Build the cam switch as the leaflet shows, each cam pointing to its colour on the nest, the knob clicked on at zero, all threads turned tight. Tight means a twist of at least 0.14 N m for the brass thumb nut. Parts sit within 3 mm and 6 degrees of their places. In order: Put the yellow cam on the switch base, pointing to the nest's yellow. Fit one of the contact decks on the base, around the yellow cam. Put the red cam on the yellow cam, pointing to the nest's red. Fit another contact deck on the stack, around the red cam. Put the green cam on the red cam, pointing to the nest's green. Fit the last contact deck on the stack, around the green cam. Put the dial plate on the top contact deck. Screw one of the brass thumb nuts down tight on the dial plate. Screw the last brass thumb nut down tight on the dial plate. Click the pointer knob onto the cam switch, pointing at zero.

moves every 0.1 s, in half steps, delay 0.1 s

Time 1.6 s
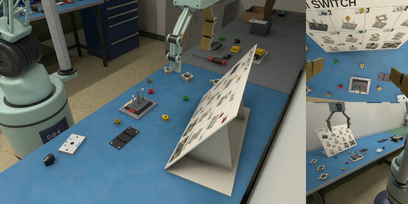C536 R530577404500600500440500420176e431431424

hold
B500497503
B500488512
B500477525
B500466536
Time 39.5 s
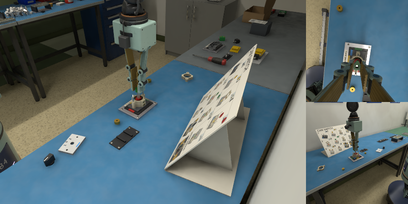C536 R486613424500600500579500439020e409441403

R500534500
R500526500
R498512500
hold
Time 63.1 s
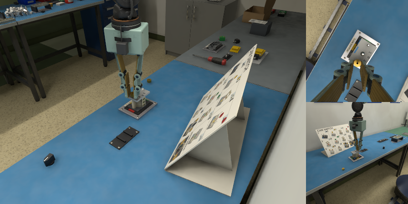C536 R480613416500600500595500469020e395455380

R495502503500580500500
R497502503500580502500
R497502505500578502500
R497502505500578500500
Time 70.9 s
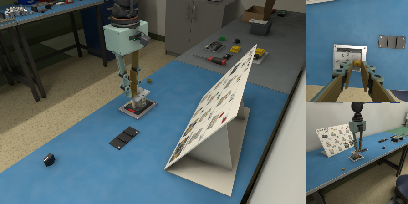C536 R480614420500600499435500424025e395456382

R497484495500428500500
R497492495500424500500
R499498494500422500500
R499500494500422500500
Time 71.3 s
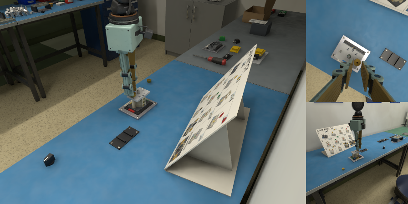C536 R479611419500600500484500401025e393454381

R501500494500424500500
R501502496500424500500
R503502497500424500500
R503500497498422500500
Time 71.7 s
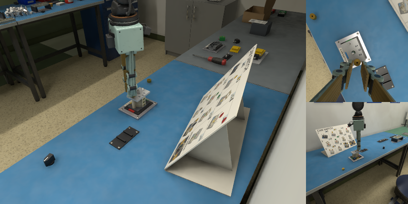C536 R479611417500600501543500410025e393454380

R503500497498422500500
R503500497500424500500
R505500497500424500500
R505500497500424500500
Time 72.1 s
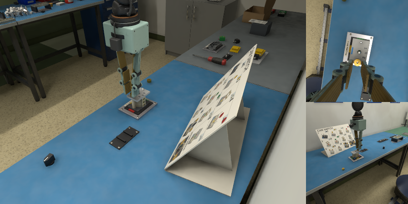C536 R480611417500600500586500449025e394454380

R504500499500424500500
R506500499500422500500
R506500501500422500500
R506500499498420500500
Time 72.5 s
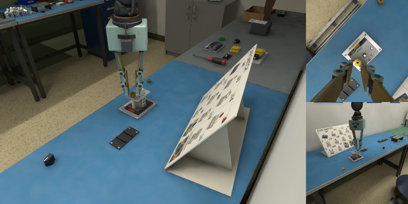C536 R481611416500600501600500507025e395455380

R506498501500420498500
R505500503500420498500
R505502503500420500500
R505506505500422500500
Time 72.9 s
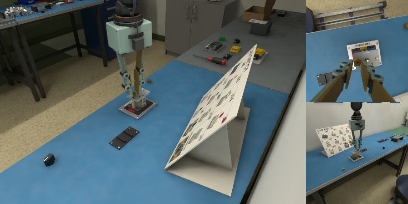C536 R482611417500600500577500564025e395455380

R502510502500450500500
R500510500500484500491
R500508500
hold
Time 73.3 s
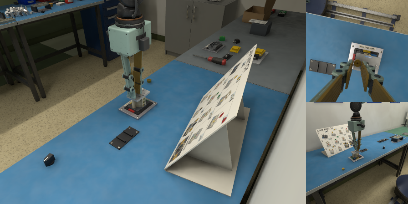C536 R483613417500600500555500584023e397457381

hold
hold
R500502500500500500495
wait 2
R498502498500534498500
R497502497500568500500
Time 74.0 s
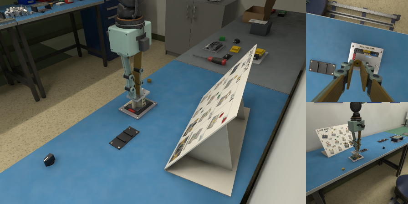C536 R483613417499600500555500584020e397457381

R495502497500582500500
R495502497500582500500
R494502499500580500500
R494502499500580502500
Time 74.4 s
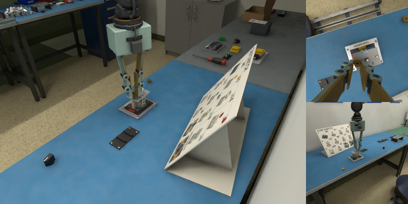C536 R482613416501600500592499540020e396456380

R496502501500580502500
R496502501502580500500
R496502501502576500500
R496502501500576500500
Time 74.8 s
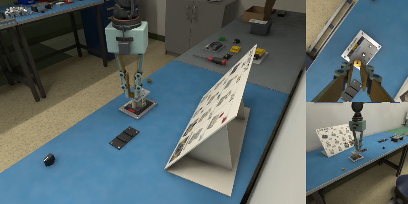C536 R481613416500600500598500480020e395455380

R495502503500578502500
R497502503500578502500
R497502503500576502500
R497502505500576500500
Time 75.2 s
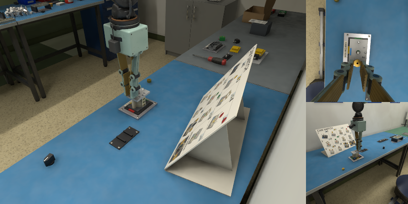C536 R480613417501600500570500428020e394455381

R499502506502578500500
R499502504502576500500
R501502504502576500500
R501502504500578500500
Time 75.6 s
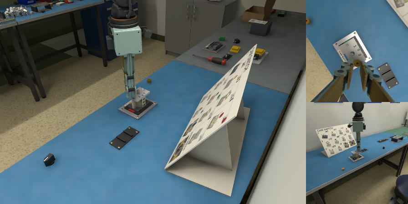C536 R479613418500600500518500402020e394455381

R503502505500578500500
R503502505500576500500
R503502505502576500500
R503502503502566500510
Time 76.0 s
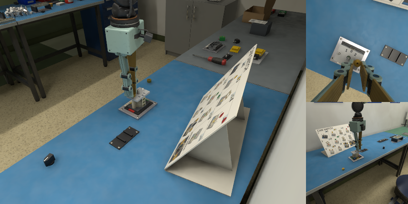C536 R479613419500600499460499409020e394456382

R502502500500534500505
hold
hold
R500496498502488498500
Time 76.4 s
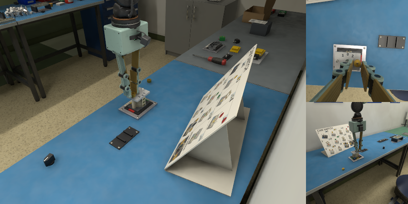C536 R480614420500600499434499425025e395456382

R498488498502458500500
R497484495500432500500
R499490496500422500500
R499496496500422500500
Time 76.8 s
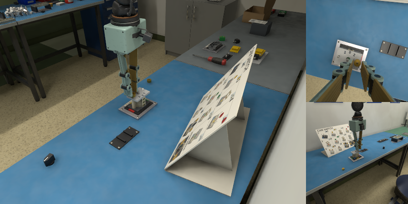C536 R479612419500600500458500409025e394455381

R499500494500422500500
R499500494500422500500
R501500494498424500500
R503500497498424500500
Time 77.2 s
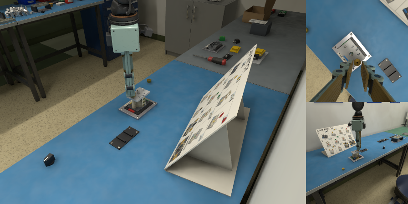C536 R479611418500600500517500402025e393454380

R503500497500424500500
R503500495500424500500
R503500497500424500500
R504500499500422500500
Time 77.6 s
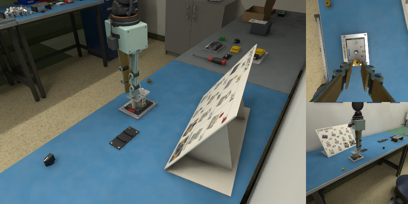C536 R480611417500600500569500428025e394454380

R505502497500422500500
R504500499500424500500
R504498499500424500500
R506500499500422498500
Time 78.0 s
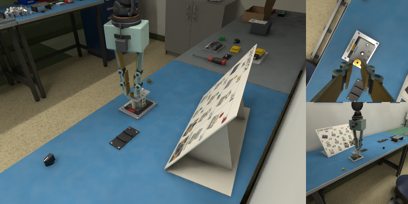C536 R481611416500600500598500480025e394455380

R506502499500420498500
R506500501498420500500
R505500503498418500500
R505500505500420500500
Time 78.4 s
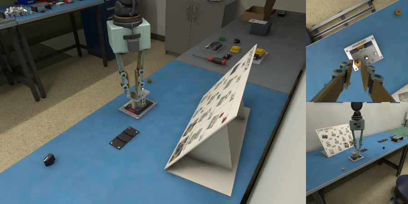C536 R482611416500600500592500540025e395455380

R505502505500420500500
R503508503500442500500
R500514500500476500491
R500512500
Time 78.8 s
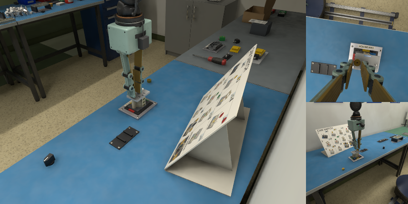C536 R483612417500600500557500582025e396456381

hold
R500502500500500500500
hold
R498502500500522500495
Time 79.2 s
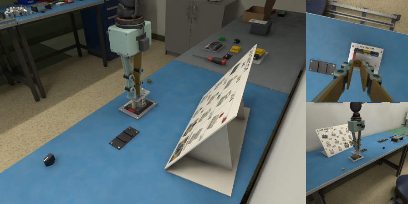C536 R483613417500600500555500584020e397457381

R497502497500556500500
R495504497500576500500
R495504497500580500500
R495504497500582500500
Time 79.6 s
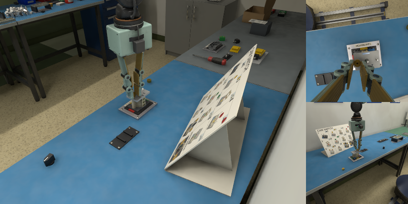C536 R482613417500600500584500554020e396456380

R494504499500582502500
R494504499500582502500
R496502501500580502500
R496502501500580500500
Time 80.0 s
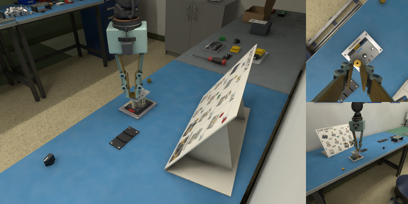C536 R481613416500600500600500494020e395456380

R496502501500578500500
R495502503500578500500
R495502503500578502500
R497502503502578502500
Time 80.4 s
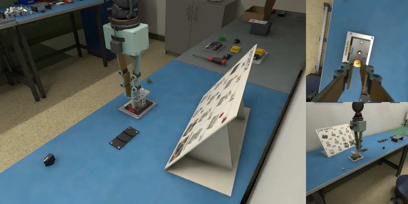C536 R480613417501600500579499439020e394455380

R497502503502576500500
R497502503500578500500
R499502506500578500500
R501502506500578500500
